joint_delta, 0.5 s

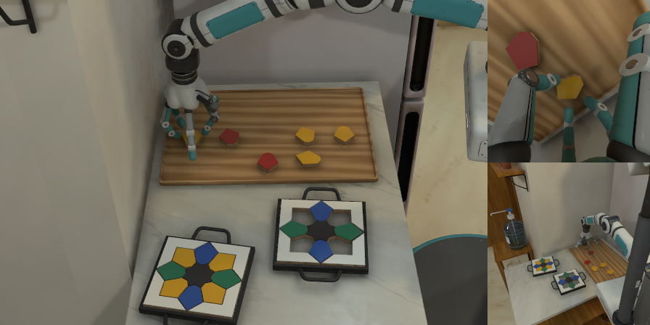R joints -3 70 48 0 63 3, 783 39 44, 0 0 -100, 100 -1 0, 53, tips 0 -34 146, 113 -36 130, 20 28 147, -21 28 146, -110 -36 132. Torso joints 675. Base. Camera 347 1320 1138, 17 -72 -67, -98 -20 -4

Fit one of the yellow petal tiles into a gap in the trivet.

R500522490500489500499t500500500i500500500m500500500r501499500l497499497 B500500500
